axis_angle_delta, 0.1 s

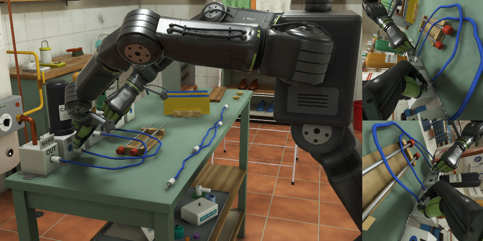R 655 -121 50, 53 0 -85, 0 100 1, 0, tips 15 38 124, 16 60 125, 7 45 63, -10 43 56, -22 42 51. L 658 75 56, 52 -3 -86, 3 100 -1, 0, tips 17 -40 123, 17 -49 124, 7 -45 64, -10 -43 57, -22 -41 52. Base. Camera 12 1056 474, 30 -91 -29, -95 -31 -1

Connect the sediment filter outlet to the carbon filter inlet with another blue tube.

right position: 0.3 -0.1 0.0; rotation: -0.26 -0.80 -0.55 0.2; thumb: 0.4 3.7 -2.1; index: 0.8 -3.7 -2.2; middle: 0.0 0.0 -0.1; ring: 0.0 0.0 -0.1; little: 0.0 0.0 0.0
left position: 0.1 0.1 -0.2; rotation: 0.97 -0.03 0.24 0.1; thumb: -0.1 0.4 0.0; index: -0.1 -0.9 0.1; middle: 0.0 0.2 0.8; ring: 0.0 0.2 0.6; little: 0.0 0.2 0.5
base: 0.0 0.0 0.0
